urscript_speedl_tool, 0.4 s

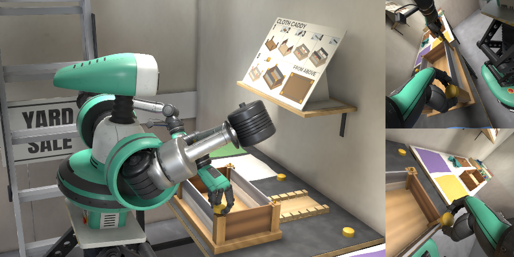R 93 705 1254, 0 100 0, 76 0 -65, 28, tips 16 26 124, 24 69 125, 7 69 124, -10 43 56, -22 42 51. L -29 716 1550, 1 100 0, -54 1 84, 29, tips 16 -25 124, 24 -69 125, 6 -69 124, -10 -43 56, -22 -42 51. Base. Camera 1660, 1 34 94, 100 -2 0

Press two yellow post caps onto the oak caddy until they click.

speedl(in_tool([0.001, 0.000, 0.009, 0.00, 0.00, 0.00]), a=5) # right
rq_move(219) # right
set_thumb([0.000, 0.000, 0.000]) # right
set_index([0.000, 0.000, 0.000]) # right
set_middle([0.000, 0.000, 0.000]) # right
set_ring([0.000, 0.000, 0.000]) # right
set_little([0.000, 0.000, 0.000]) # right
speedl(in_tool([0.000, 0.000, 0.000, 0.00, 0.00, 0.00]), a=5) # left
rq_move(218) # left
set_thumb([0.000, 0.000, 0.000]) # left
set_index([0.000, 0.000, 0.000]) # left
set_middle([0.000, 0.000, 0.000]) # left
set_ring([0.000, 0.000, 0.000]) # left
set_little([0.000, 0.000, 0.000]) # left
set_base([0.000, 0.000, 0.000])
